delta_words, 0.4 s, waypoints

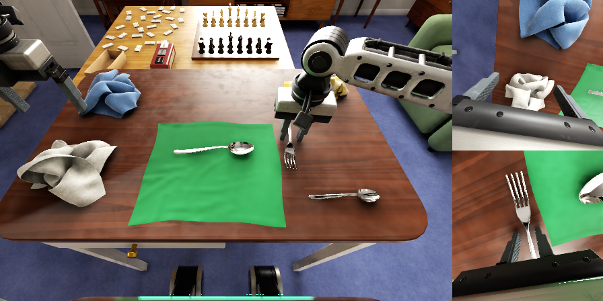R 159 387 323, 0 100 0, -99 0 13, 30. L -356 286 318, 0 100 0, 100 0 0, 110. Base. Head 0 54. Camera 1201, 0 81 58, 100 0 0

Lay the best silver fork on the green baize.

R right 0 close 30 L right 0 B500500500 E501501
